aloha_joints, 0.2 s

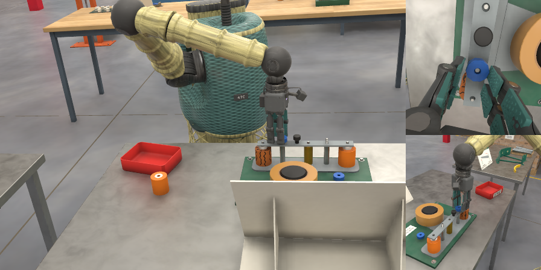R joints 133 23 54 100 -53 -72 0, 716 -28 104, 0 -1 -100, 84 -54 1, 36. Torso joints 461. Camera 1928 -448 754, -89 14 -44, 20 97 -10
[2.318, 0.409, 0.950, 1.743, -0.923, -1.262, 0.005, 0.32, 0.461]

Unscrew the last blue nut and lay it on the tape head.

[2.382, 0.359, 0.863, 1.748, -0.839, -1.200, 0.434, 0.32, 0.461]
